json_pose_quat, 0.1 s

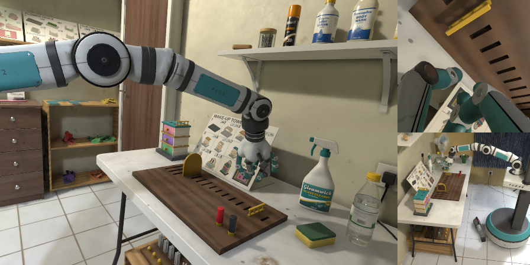R 878 7 874, 30 17 -94, -20 97 12, 22, tips 0 -16 146, -20 7 93, 12 16 146, -12 17 147, -76 -25 147. Base. Camera 350 -537 1153, 47 86 -20, 88 -46 10
{"arm": {"position": [0.878, 0.007, 0.874], "rotation": [0.162, -0.092, 0.980, 0.074], "gripper": 0.022, "thumb": [0.000, -0.016, 0.146], "index": [-0.020, 0.007, 0.093], "middle": [0.012, 0.016, 0.146], "ring": [-0.012, 0.017, 0.147], "little": [-0.076, -0.025, 0.147]}, "base": [0.000, 0.000, 0.000]}

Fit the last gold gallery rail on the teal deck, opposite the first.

{"arm": {"position": [0.877, -0.020, 0.833], "rotation": [0.153, -0.094, 0.981, 0.081], "little": [-0.075, -0.024, 0.147]}}
